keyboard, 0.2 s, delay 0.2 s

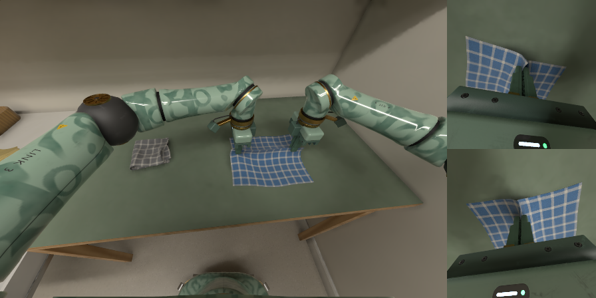R 254 411 350, -1 100 0, 9 0 -100, 2. L 52 409 338, 1 100 -1, -10 1 99, 2. Base. Head 0 50. Camera 1252, 0 77 64, 100 0 0

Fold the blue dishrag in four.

R> r4 x2 L> r4 x2
